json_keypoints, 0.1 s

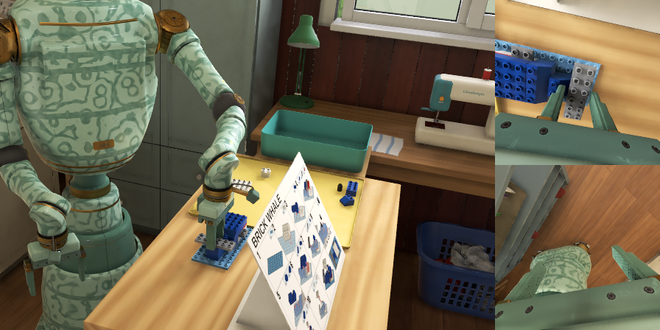R 358 -203 713, 0 0 -100, 0 -100 0, 110. L 553 130 856, -1 1 -100, 60 -80 -1, 41. Base. Camera 1485 -445 1579, -74 52 -43, 54 84 7
{"right": {"points": [358.0, -203.4, 833.2, 357.9, -138.4, 713.2, 357.9, -268.4, 713.2]}, "left": {"points": [554.1, 128.4, 976.1, 571.1, 105.4, 855.6, 534.5, 153.8, 856.5]}, "base": [0.0, 0.0, 0.000]}

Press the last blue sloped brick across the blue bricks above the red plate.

{"right": {"points": [357.8, -203.3, 833.2, 357.8, -138.3, 713.2, 357.8, -268.3, 713.2]}, "left": {"points": [554.6, 128.5, 980.6, 571.5, 105.4, 860.1, 534.9, 153.8, 861.0]}, "base": [-0.1, 0.0, 0.000]}
